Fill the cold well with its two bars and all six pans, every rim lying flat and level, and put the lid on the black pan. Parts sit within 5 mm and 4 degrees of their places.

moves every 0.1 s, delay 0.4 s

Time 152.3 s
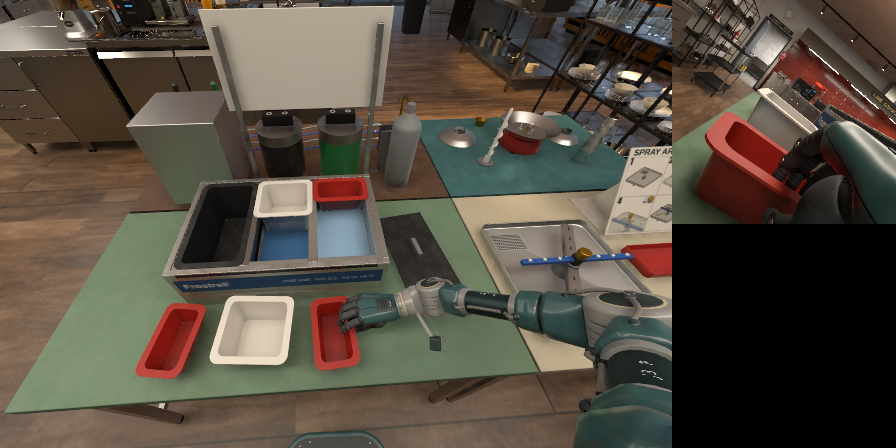C549 R505671311442581493420441489023t515529624i521566626m504567625r488565622l473567609e599593280 E498549

Rt500504500i500495500m500495500r500494500l500495500
Ri500494500m500495500r500494500l500495500
Rt500504500i500494500m500495500r500494499l500495500
R499500499t500504500i500494500m500495500r500500499l500501500
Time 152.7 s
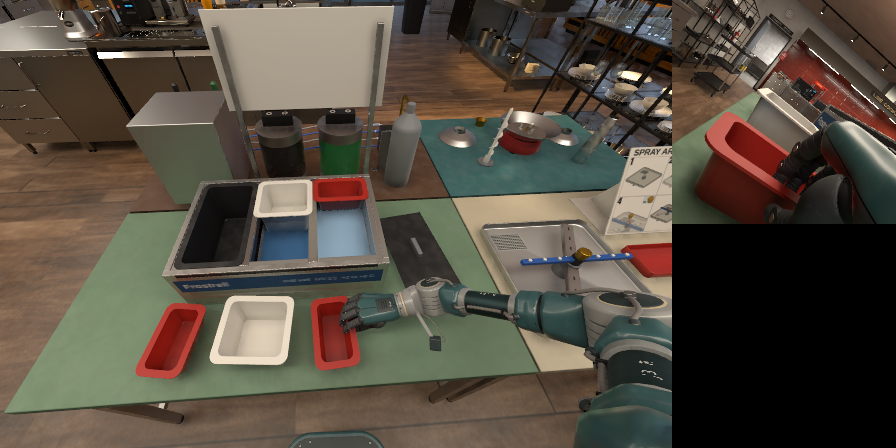C549 R505670311442581493420441489013t515533624i521560625m504561625r488559622l473560609e599593280 E498549

Rt500499500m500495500l500502500
Rt500505498i500497498m500500499r500499499l500499500
Rt501510497i499493497m500500499r500499500l500499500
Rt501515495i499493496m500500498
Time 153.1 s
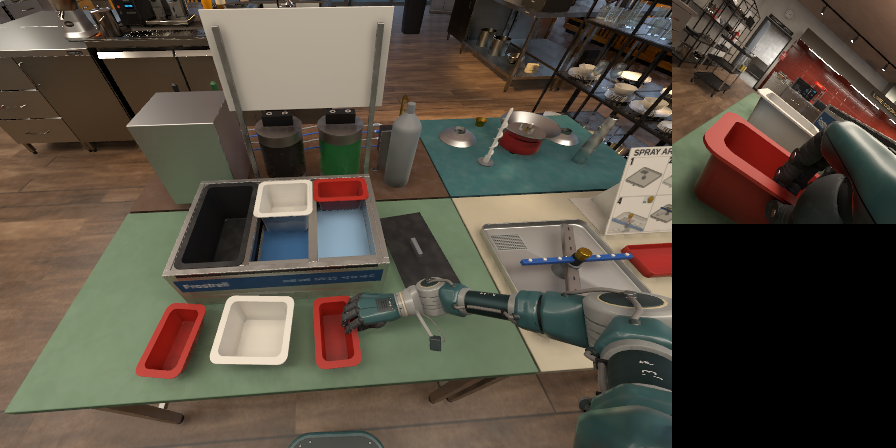C549 R505670311442581493420441489003t515536625i521553626m504555625r487553622l472555610e599593280 E498549

Rr500499500l500499499
Ri500495497
Rt501511496m500498499r500498499
Ri500493497
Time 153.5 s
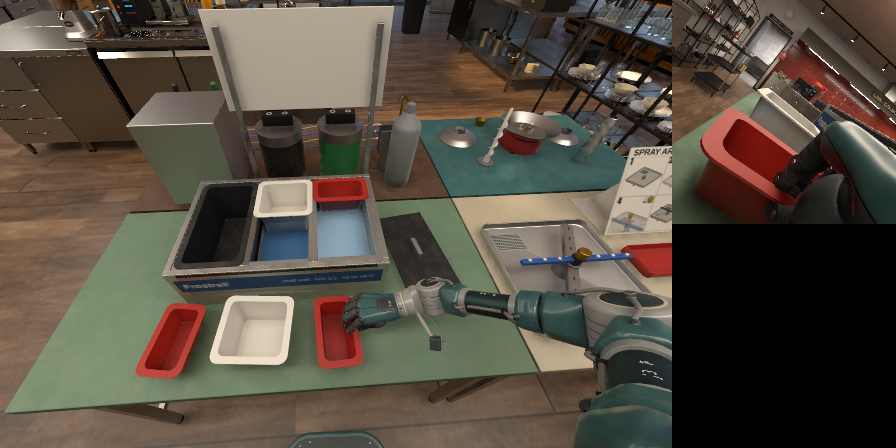C549 R505670311442581493420441489002t515535625i521551626m504553625r487553621l473555609e599593280 E498549

hold
R499498499
R499491499
R499482500
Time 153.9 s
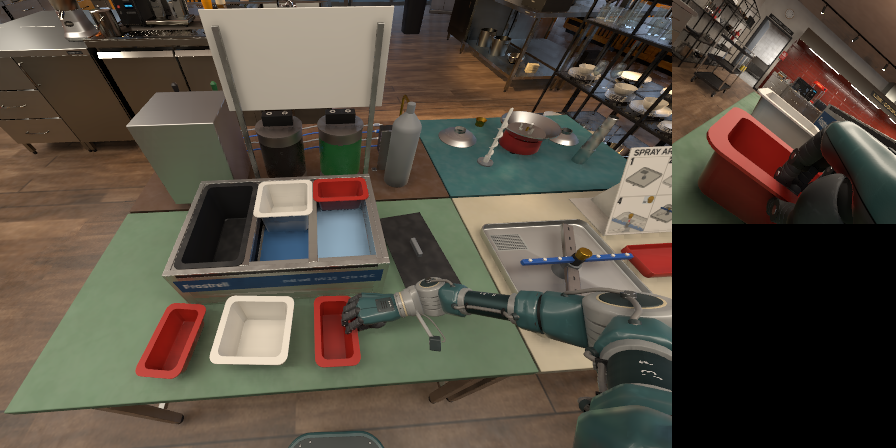C549 R505671311442581493420441489000t515539624i521553625m504553624r487553621l472555609e599593280 E498549

R499469500
R499459500
R499449500
R499444500
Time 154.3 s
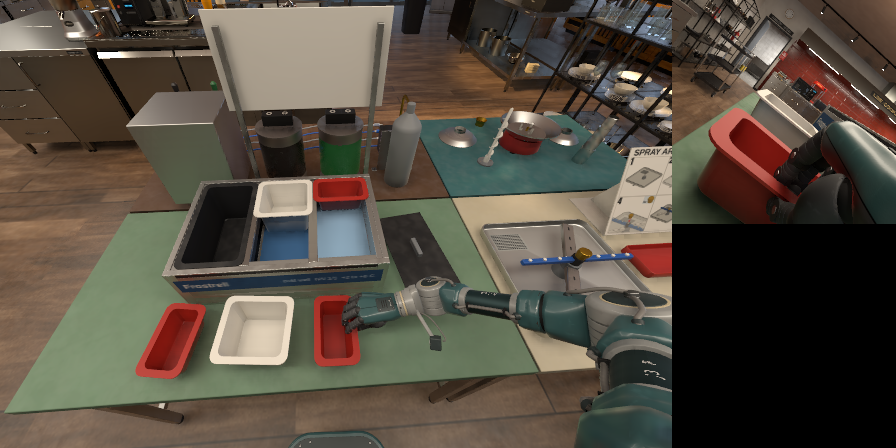C549 R505668311442581493420441489000t516539623i522553625m504553624r487553621l472555609e599592280 E498549

R498442500
R498443500500501500500
R498444505500504501500
R499448511500509501500
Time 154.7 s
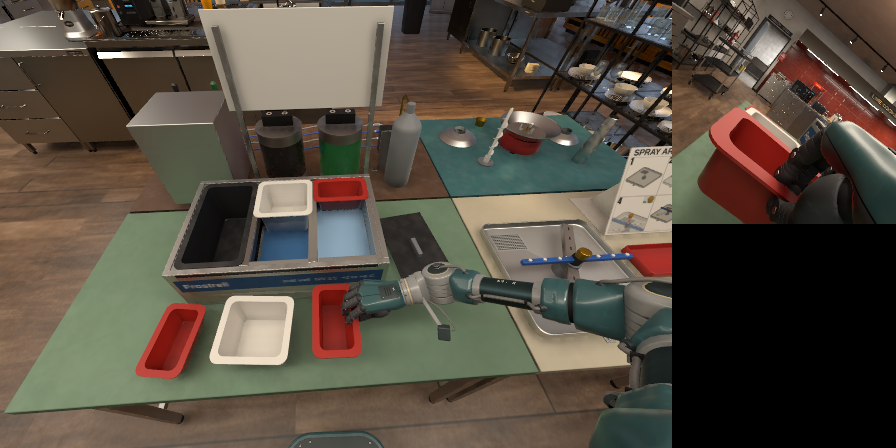C549 R505652311442581493419442489000t516539623i522553625m504553624r487553621l472555609e604583279 E498549

R499462518500514501500
R498478522500517500500
R497490524500519500500t500509497r501498499
R498495525500520500500
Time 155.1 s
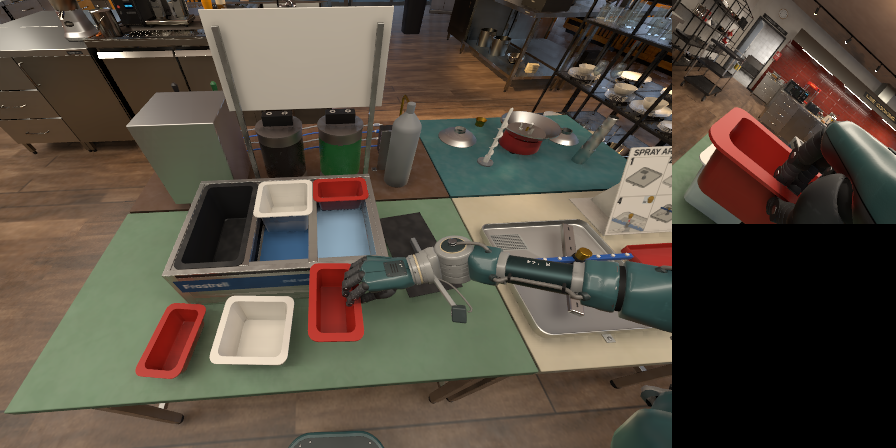C549 R505629312442581495419442492000t516539623i522553625m504553624r487553621l472555609e610571275 E498549

R498498524500520501500
R498499525501519501500
R497499525501519500500
R497498525501519500500
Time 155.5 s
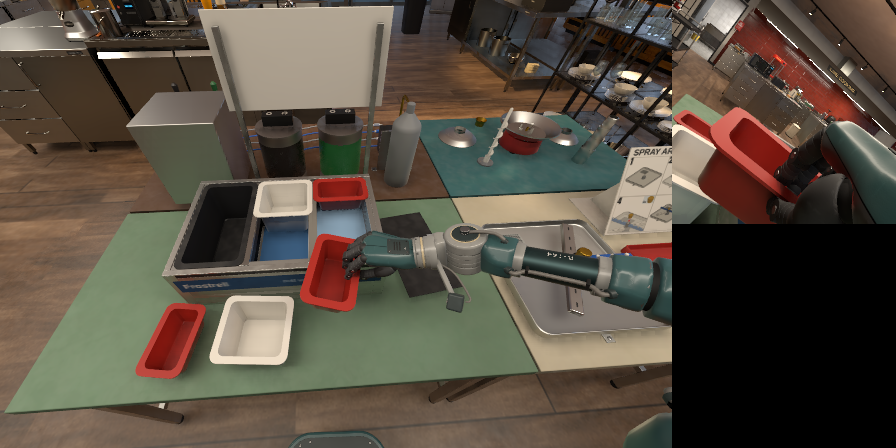C549 R505621322442581508419442511000t516539623i522553625m504553624r488553621l472555609e613566272 E498549

R497498524501520500500
R498498524501520500500
R497498524501520500500
R496498525501519500500
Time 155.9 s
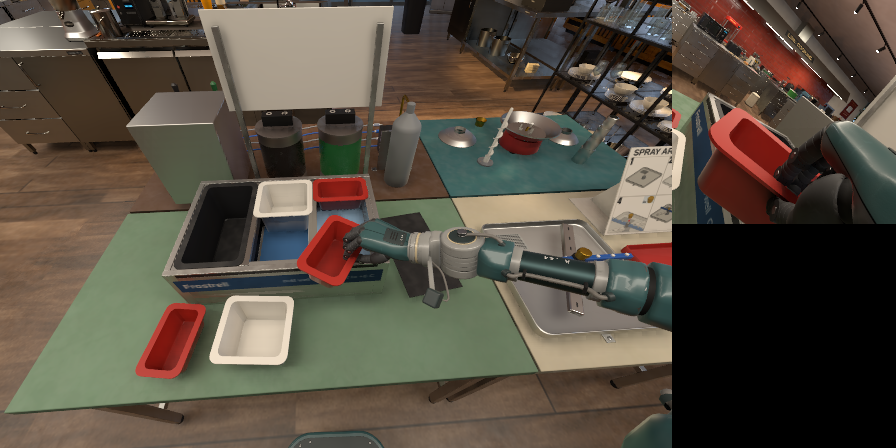C549 R504620333446581523426441532000t516538623i522553625m504553624r488553621l472555609e613568272 E498549

R496498525501519500500
R497498526501520500500
R497498525501520500500
R497498525501520500500
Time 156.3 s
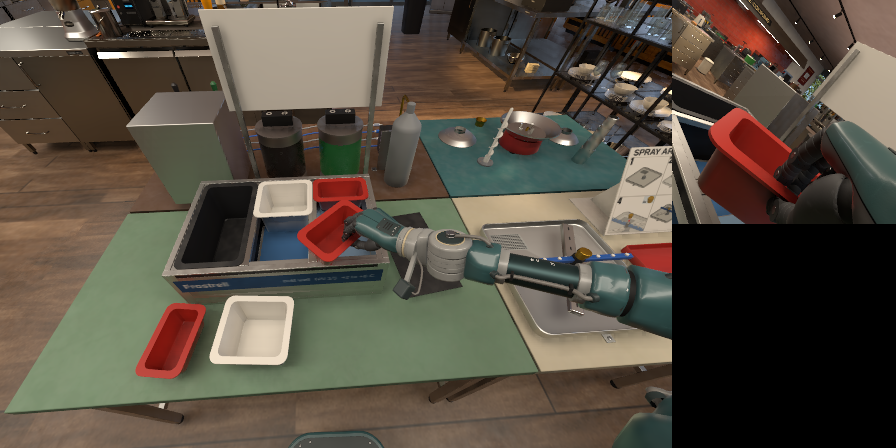C549 R504620344454581537438441551000t516538623i522553625m504553624r488553621l472555609e611573274 E498549

R496497525501519500500
R496498525501519500500
R496498526501520500500
R496498525500520500500
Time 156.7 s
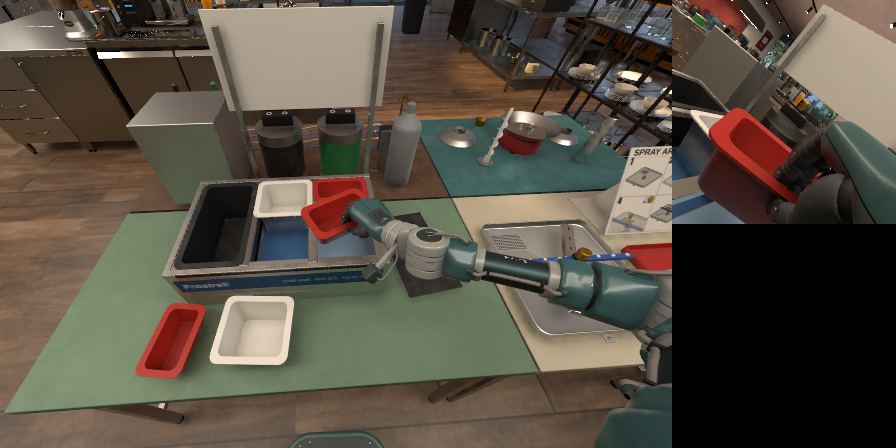C549 R504620355466581548454441566000t516538623i522553625m504553624r488552621l472555609e606579279 E498549

R496497523500518500500
R497498520501516499500
R497498515501512499500
R497499510501508500500
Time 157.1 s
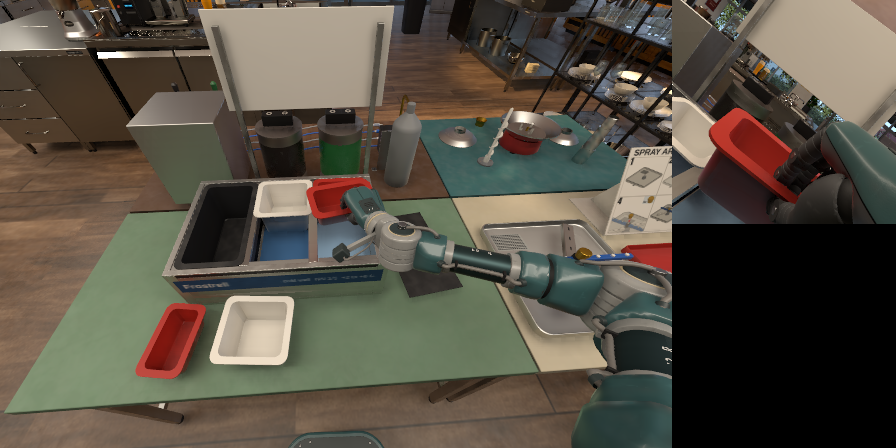C549 R503619366480581556474441576000t516538623i522553625m504553624r488552621l472555609e598585286 E498549

R498498505501504500500e493499506
R499499501
hold
hold
